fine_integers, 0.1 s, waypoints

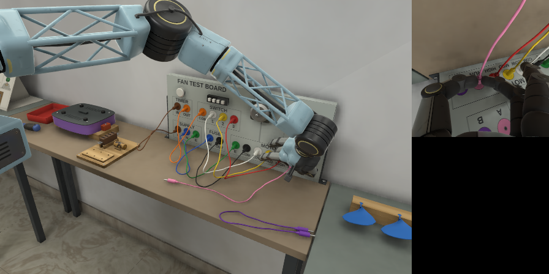R 739 -584 63, 65 18 -74, 14 93 34, 4, tips 0 -16 158, 30 94 177, 0 11 162, -30 94 177. Camera -171 -590 601, 84 29 -45, 34 -94 2
73880,-58373,6344,3206,24209,3627,448,0,-1640,15791,3034,9423,17685,0,1138,16189,-3034,9409,17691

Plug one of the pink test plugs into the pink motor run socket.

74068,-58303,6344,2631,24130,3804,0,0,-440,14991,3034,9423,17585,0,-812,14939,-3034,9420,17586
